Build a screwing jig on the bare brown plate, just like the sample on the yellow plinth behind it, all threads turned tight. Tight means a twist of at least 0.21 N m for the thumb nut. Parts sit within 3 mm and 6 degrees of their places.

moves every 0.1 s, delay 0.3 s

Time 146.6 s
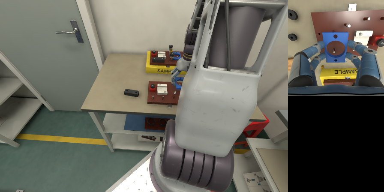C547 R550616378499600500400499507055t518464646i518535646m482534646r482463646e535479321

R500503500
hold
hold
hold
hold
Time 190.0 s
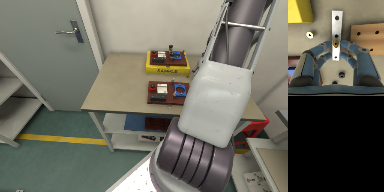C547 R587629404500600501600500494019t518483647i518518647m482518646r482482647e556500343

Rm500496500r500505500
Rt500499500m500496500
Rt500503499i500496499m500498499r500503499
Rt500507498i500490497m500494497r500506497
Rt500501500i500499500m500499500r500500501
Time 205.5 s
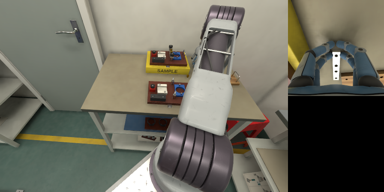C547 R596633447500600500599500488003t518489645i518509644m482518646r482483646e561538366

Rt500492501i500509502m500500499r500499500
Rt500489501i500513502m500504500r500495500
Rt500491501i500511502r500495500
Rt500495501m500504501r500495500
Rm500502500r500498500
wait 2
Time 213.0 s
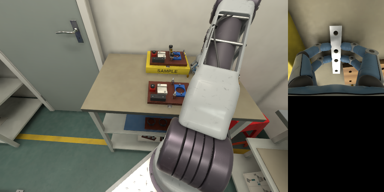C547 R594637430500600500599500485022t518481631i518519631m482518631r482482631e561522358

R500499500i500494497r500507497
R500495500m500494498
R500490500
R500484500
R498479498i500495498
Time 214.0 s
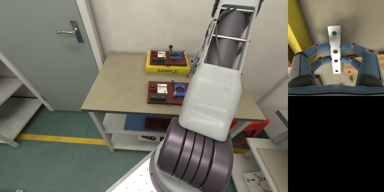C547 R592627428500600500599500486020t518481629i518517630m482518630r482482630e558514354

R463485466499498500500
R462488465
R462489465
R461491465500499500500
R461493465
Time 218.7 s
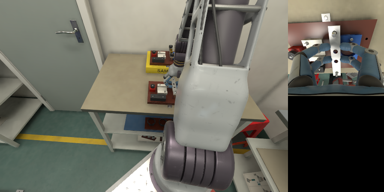C547 R540625381500600499600500491020t518480630i518517630m482517629r482482629e531483329

Rt500502499
hold
hold
R500501500i500497499m500496499r500505499
Rt500501500i500499500m500499500r500501500
Rt500499500i500501500m500501500r500499500
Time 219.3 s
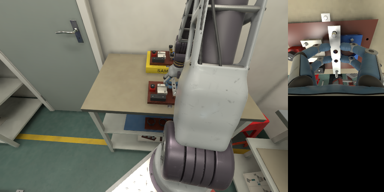C547 R540626381500600500600500491022t518480630i518518630m482519630r482481630e532483330

hold
Rt500499500i500501500m500501500r500499500
Rt500499500i500501500m500501500r500499500
R500499500t500496500i500504500m500504500r500496500
R500496500t500496500
R500492500t500498500i500504500
R500489500m500502500
R500485500
R500483500t500500501
R500487500
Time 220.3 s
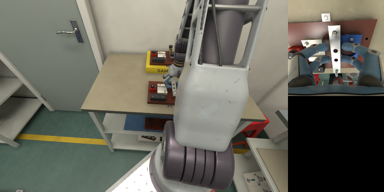C547 R540624381500600500600500491030t518476630i518522630m482523630r482477630e531482328

hold
Ri500501500
Rm500500501
hold
Rt500498502i500502503m500502503r500498503
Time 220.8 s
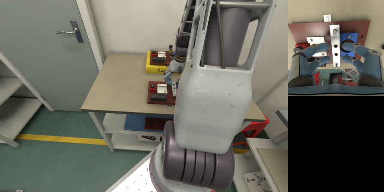C547 R540618381500600500600500491032t518476631i518524630m482524631r482476630e531480324

Rt500488510i500512511m500513510r500487511
Rt500473516i500530517m500531516r500469517
Rt500458513i500538513m500538513r500462513
Rt500468506i500533506m500533506r500468506
Rt500479500i500522500m500522500r500478500
Rt500491499
Rt500495499r500495499
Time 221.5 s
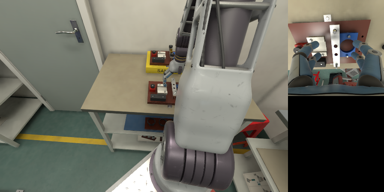C547 R540618381500600500600500491111t518435648i518563648m482563648r482437648e531480324

hold
R501497500500499500500t500508500i500497500m500496500r500503500
R501492499500497500500t500512500i500493500m500493500r500507500
R504488498500491500500t500512500i500491500m500490500r500510500
R508486496500483500500t500508499i500490499m500490499r500510499
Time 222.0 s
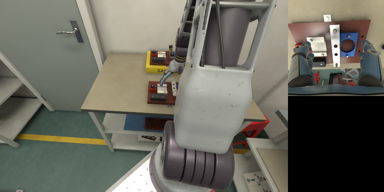C547 R540618381500600500600500492126t518428647i518573647m482573647r482427647e531480324

R515488492500473500500t500506500i500490500m500490500r500510500
R521490488500463499500t500504500i500490500m500490500r500510500
R527494484500458499500t500504500i500490500m500489500r500511500
R530498483500456500500t500505500i500489500m500489500r500511500
R532502482500456500500t500506500i500489500m500489500r500511500
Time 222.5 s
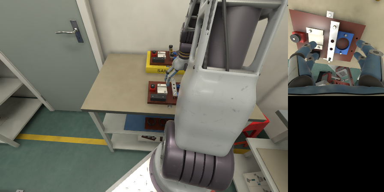C547 R546612378500600500596500527098t518443647i518557647m482557647r482443647e532477318

R533505481500456499500t500507500i500489500m500489500r500511500
R533507481500456499500t500508500i500489500m500488500r500512500
R534509481500455499500t500508500i500489500m500488500r500512500
R533511481500455499500t500508500i500488500m500488500r500512500
R533512481500456499500t500508500i500488500m500488500r500512500
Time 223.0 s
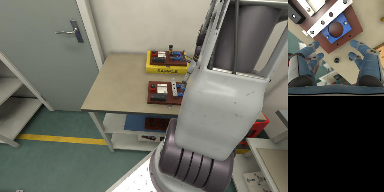C547 R561613369500600500551500586072t518453647i518541647m482540647r482459647e539476314

R532513483500456499500t500509500i500493500m500495500r500505500
R531515483500455499500t500510500i500494500m500495500r500505500
R526515485499459499500t500511500i500496500m500497500r500504500
R520514488499465499500t500504500i500498500m500498500r500502500
R514511493500474499500t500504499i500492498m500492498r500508498
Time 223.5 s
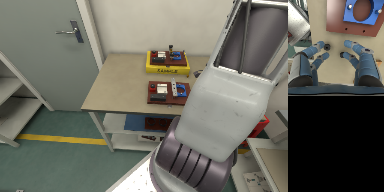C547 R577619359500600501477499597045t518466647i518527647m482527647r482473647e549478314

R509509495500483499500t500502500i500499500m500499500r500501500
R505507497500490499500t500501500i500499500m500499500r500501500
R502505499t500504499i500496499m500496499r500504499
R501503500t500503500i500501500m500502500r500498500
R500501500i500502500
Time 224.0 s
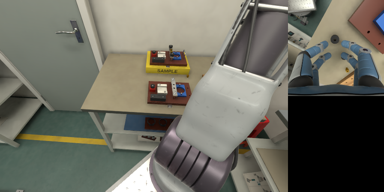C547 R584625355500600500440500580033t518473647i518523647m482522646r482478646e554481316

hold
hold
hold
hold
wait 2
R500505500500501500500
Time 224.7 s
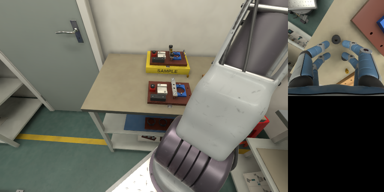C547 R584626355500600500439500579031t518476647i518524646m482524646r482476646e555481316

R499509499500502500500
R499513499500502500500
R499513499500502500500
R499512500
R500508500
R500504500
hold
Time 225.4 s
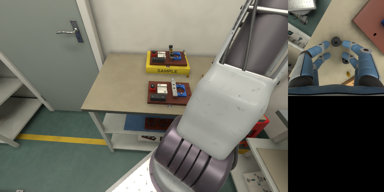C547 R584630355500600500441500581031t518476647i518524646m482524646r482476646e557484320

hold
Rt500502500i500499500m500499500r500501500
Rt500505500i500496500m500496500r500504500
hold
Rt500505500i500496500m500496500r500504500
Rt500505500i500495500m500496500r500504500
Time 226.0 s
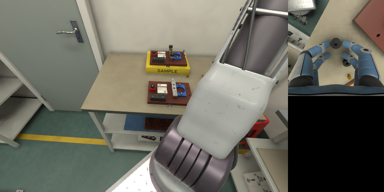C547 R584632355500600500441500581028t518478646i518523646m482523646r482477646e558485321

Rt500499500i500501500m500496500r500504500
Rt500499500m500496501r500504501
Rt500504498i500495498m500498499r500502499
Rt500509497i500489497m500493497r500507497
Rt500512496i500484495m500489495r500511495
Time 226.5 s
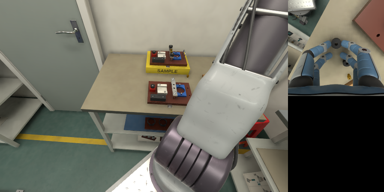C547 R584632355500600500441500581025t518480647i518522647m482517647r482483647e558485321

hold
R500499500t500510497m500495498r500505498
R500498500
R500496500
R500494500
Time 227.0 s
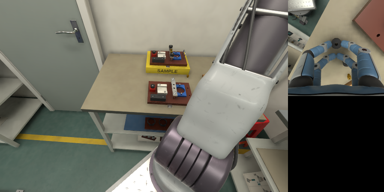C547 R584632355500600500441500581021t518483646i518520646m482507642r482493642e558485321

R498492500500497500500
R496491501500492500500
R491489502500484500500
R485487503500477500500
R475483505500467500500
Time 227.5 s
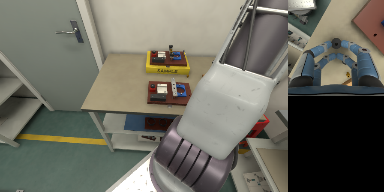C547 R583629355500600500438500578021t518483647i518520646m482507642r482493642e556483319

R467481507499460500500
R462480508499456500500
R460481509500455500500
R458482509500455500500
R457484509500455500500
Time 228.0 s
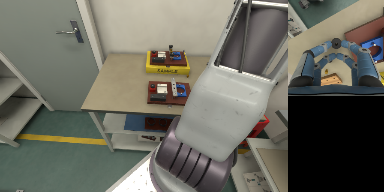C547 R571620358501600500405501532021t518483647i518520646m482507642r482493642e545477314

R458485509500456500500
R459486509500456501500
R460489509500455501500
R462492509500456500500
R469495507500462500500
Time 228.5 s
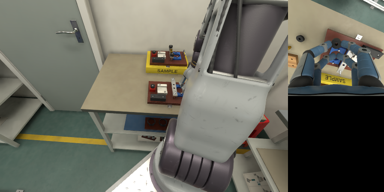C547 R550612363501600500410501456021t518483647i518520646m482507642r482493642e533473309

R477498505500469500500
R486501503500479501500
R492503502500486501500
R496504501500493500500
R498503500500497500500
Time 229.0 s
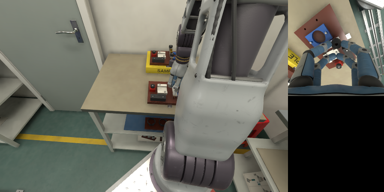C547 R536610366501600500451501413021t518483647i518520646m482507642r482493642e527472308

R499502500
hold
hold
hold
hold
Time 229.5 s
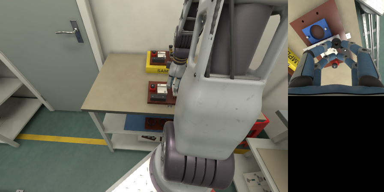C547 R535611366500600500457500410021t518483647i518520646m482507642r482493642e527473309

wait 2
R500502500
R500504500
R500506501
R500506501
R500506501
R500506500
R500506500
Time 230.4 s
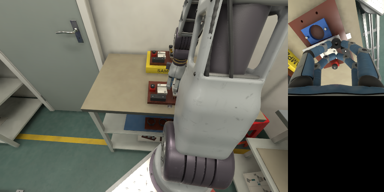C547 R535613366500600500457500410021t518483647i518520646m482507642r482493642e527474311

R500506499
R500506500
R500505500
hold
hold
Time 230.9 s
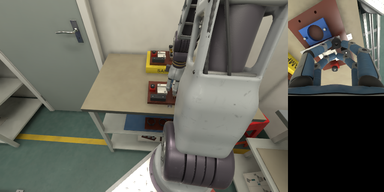C547 R535616366500600500457500410021t518483647i518520646m482507642r482493642e528475314

R501500501500507500500t500511496i500484495m500498499r500502499
R501500502500515500500i500482494m500496499r500504499
R503501504500529500500t500512496
R505500505500542500500
R507500505500554501500t500512495
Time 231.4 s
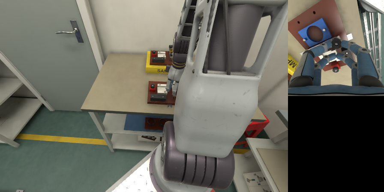C547 R535617367500600500449500414021t518483647i518520646m482507642r482493642e528475315

R509501504500560501500m500497498r500503498
R510501502500563501500t500511495i500483494
R510500500500563500500i500484494m500498499r500502499
R510500498500563500500i500483494m500497499r500503499
R509501496500563500500
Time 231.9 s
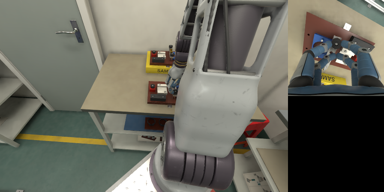C547 R538617368500600500401500486020t518483646i518520647m482506642r482494642e529476316

R508500494500564500500
R507500493500564500500
R505501491500564501500i500482493
R503501490501564501500
R501500490500564500500
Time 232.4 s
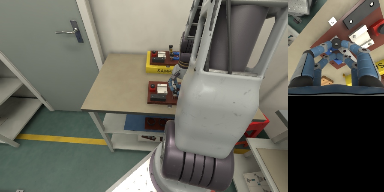C547 R543617366500600500443500582021t518483646i518520647m482507642r482493642e531475315

R499500490500563500500
R497501491500563501500
R495500492500564501500
R493500493500564501500
R491500495500564500500
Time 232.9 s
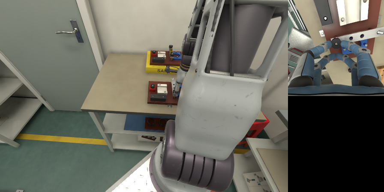C547 R543617362500600501546499589020t518483646i518519646m482507642r482493642e531474312

R490500497500564500500
R490500499500564501500
R490500501500563501500
R491500503500563501500
R492500506500564501500
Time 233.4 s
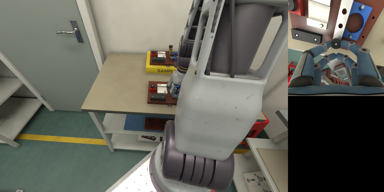C547 R538617359500600500600500499021t518482646i518519646m482507642r482493642e529473310

R493500507500564501500
R494500509500564500500
R496500509500560500500
R499500507500540500500
R500500503
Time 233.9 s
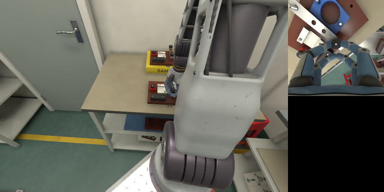C547 R534617362500600500545500411020t518482646i518519646m482507642r482493642e527474312

R500500501500503500500
hold
hold
Rt500506498i500491498m500498499r500502499
R500500500500498500500t500499500i500499500m500499500r500501500
R500500500500497500500i500501500m500501500r500499500
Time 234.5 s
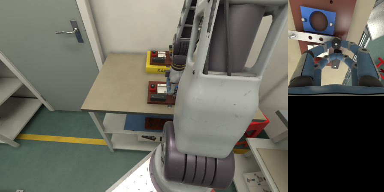C547 R534617364501600500511500401021t518483646i518519646m482507642r482493642e527474313

R500500499500492500500t500499500
R501501496500474500500t500499500m500501500r500499500
R503500492500454500500i500500499m500502500r500498500
R505500491500441500500t500497500i500503500m500504500r500496500
R506500492500437500500t500497500
R507500494500436499500i500502500
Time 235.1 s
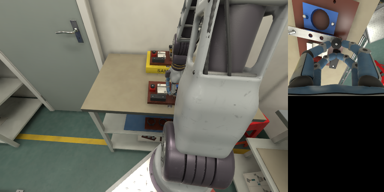C547 R534617363500600500535500406025t518481647i518522647m482508643r482492643e527474312

R509500495500435499500m500506502r500494502
R510500497500435499500i500499500m500508503r500492503
R511500499500435500500i500498500m500509503r500491503
R510500502500435500500
R510500504500435499500m500504501r500496501
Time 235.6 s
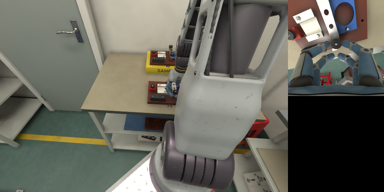C547 R538617359500600500599500487031t518477647i518524646m482514644r482486644e529473311

R508500506500435499500
R506500508500435499500
R505500510500436499500
R503500510500435499500
R500500510500435499500
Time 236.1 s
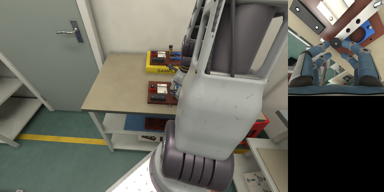C547 R542617361500600500555500584029t518477647i518522646m482521646r482478646e531474312

R497500510500435499500
R496500509500436499500
R494500509500436500500
R492500507499435500500
R491500505500435499500
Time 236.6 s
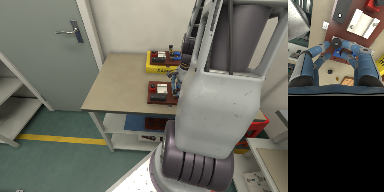C547 R543617366500600501449500586029t518477647i518522646m482522646r482478646e531475315

R490500502500435499500
R489500500500435499500
R490500498500435500500
R491500496500436500500
R492500494500436500500
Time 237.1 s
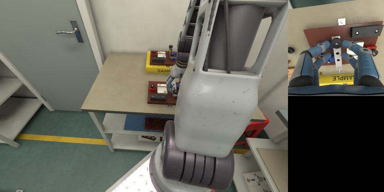C547 R539617368500600500400500492029t518477647i518523646m482522646r482478646e529476316

R493500493500439499500
R497500495500460499500
R499500498500483500500
hold
hold
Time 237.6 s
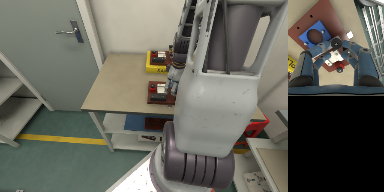C547 R534617366500600500460500409029t518477647i518522646m482522646r482478646e527475315

hold
R500500500500501500500t501504500i500501500m500497500r500503500
R500500500500502500500t501505500m500496500r500504500
R500500500500504500500t500505500r500504500
R501500501500509500500t500505500m500496500r500504500
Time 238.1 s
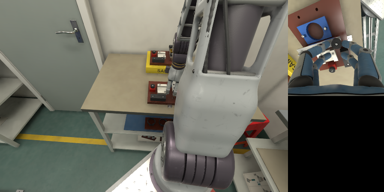C547 R534617366500600500465500406028t518478647i518523646m482521646r482479646e528475314

R502500503500526500500t500502500i500498500m500499500r500501500
R505500505500545500500t500505498i500492498m500494498r500506498
R507500506500558501500t500509496i500486496m500489496r500511496
R509500505500563501500t500512495i500484494m500486494r500514494
R510500503500564500500i500485495m500490496r500510496
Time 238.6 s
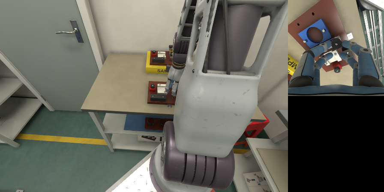C547 R535617367500600500436500423023t518482647i518522646m482516646r482484646e528475315

R510500501500564500500t500512496i500483495m500493498r500507498
R510500499500565500500
R510500497500565501500i500483494
R509500495500565501500
R507500493500565501500
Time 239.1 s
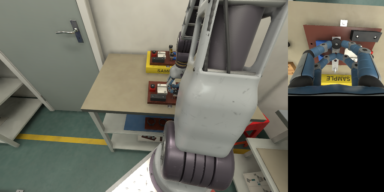C547 R540617368500600500403500522021t518484647i518520646m482506643r482494643e530476316

R505500491500565500500t500511496i500485495m500496498r500504498
R503500490500565500500m500497498r500503498
R501500490500565500500t500510496i500486495m500497499r500503499
R499500490500565501500m500498499r500502499
R497500491500564501500
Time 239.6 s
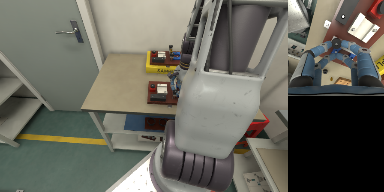C547 R543617364500600500478500597021t518483647i518520646m482506643r482494643e531475314

R495500492500564500500
R493500493500565500500
R492500495500565500500t500512495i500486495m500496498r500504498
R491500497500565501500
R490500499500565501500
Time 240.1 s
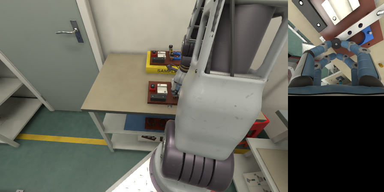C547 R541617360500600500577500563021t518483647i518520646m482507643r482493643e530474311

R490500501500565501500i500485495m500495498r500505498
R490500503500565500500
R492500505500565500500
R493500507500565500500
R495500509500565501500
